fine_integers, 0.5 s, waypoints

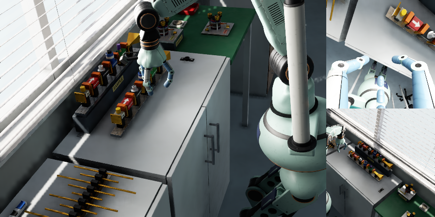R 395 204 219, 0 0 -100, 0 -100 0, 61, tips 0 -38 146, 33 19 146, -33 19 146. Base. Camera -125 1326 1002, 33 -74 -58, -93 -35 -9
39471,20373,21904,-31393,51,61,6060,0,-3834,14629,3284,1899,14633,-3342,1937,14618,0,0,0

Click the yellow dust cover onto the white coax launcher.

done
